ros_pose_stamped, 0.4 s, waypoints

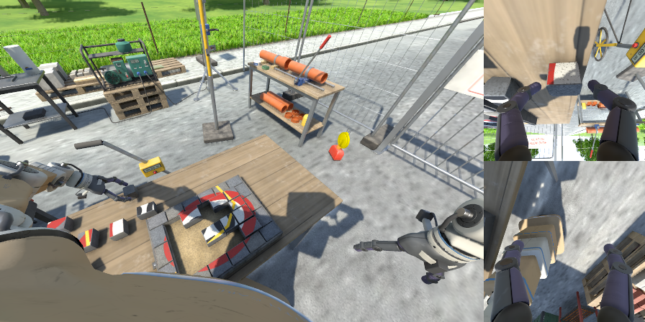R 307 -296 1007, 0 0 -100, -14 -99 0, 126, tips 0 -74 146, 0 74 147. L 286 666 846, 40 -29 -87, 59 81 0, 76, tips 0 47 146, 0 -46 147. Base. Camera 90 30 1484, 64 24 -73, 35 -94 0
right_pose: {position: {x: 0.3073, y: -0.2959, z: 1.0067}, orientation: {x: -0.998, y: 0.070, z: 0.000, w: 0.000}}
right_gripper: {position: 0.1261}
right_thumb: {thumb_x: 0.0000, thumb_y: -0.0745, thumb_z: 0.1461}
right_index: {index_x: 0.0000, index_y: 0.0738, index_z: 0.1467}
left_pose: {position: {x: 0.2865, y: 0.6662, z: 0.8460}, orientation: {x: 0.300, y: 0.918, z: -0.080, w: 0.245}}
left_gripper: {position: 0.0759}
left_thumb: {thumb_x: 0.0000, thumb_y: 0.0465, thumb_z: 0.1462}
left_index: {index_x: 0.0000, index_y: -0.0460, index_z: 0.1466}
base: {forward: 0.0000, left: 0.0000, turn_left: 0.000}

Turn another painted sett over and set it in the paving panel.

right_pose: {position: {x: 0.3070, y: -0.2956, z: 1.0069}, orientation: {x: -0.998, y: 0.070, z: 0.000, w: 0.000}}
right_thumb: {thumb_x: 0.0000, thumb_y: -0.0744, thumb_z: 0.1461}
right_index: {index_x: 0.0000, index_y: 0.0736, index_z: 0.1468}
left_pose: {position: {x: 0.2863, y: 0.6664, z: 0.8400}, orientation: {x: 0.300, y: 0.918, z: -0.077, w: 0.247}}
left_gripper: {position: 0.0764}
left_thumb: {thumb_x: 0.0000, thumb_y: 0.0470, thumb_z: 0.1461}
left_index: {index_x: 0.0000, index_y: -0.0463, index_z: 0.1466}
base: {forward: -0.0005, left: 0.0006, turn_left: 0.000}
